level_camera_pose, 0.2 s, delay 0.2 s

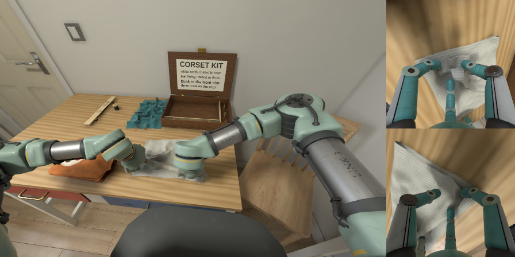R 1 529 323, 5 93 37, -10 38 -92, 46, tips 0 -31 147, 27 16 146, -27 15 146. L -213 529 356, 4 93 38, -24 -36 90, 46, tips 0 32 146, 26 -15 146, -26 -16 147. Base. Camera 553, 0 68 73, 100 0 0
R500632331505593537490538408046t500500500i500500500m500500500 L447632339504593538476464590046t500500500i500500500m500500500 B500500500

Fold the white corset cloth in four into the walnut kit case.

R500631331505593537490538408051t500496500i502501500m498502500 L447631339504593538476464590051t500502500i504498501m498499500
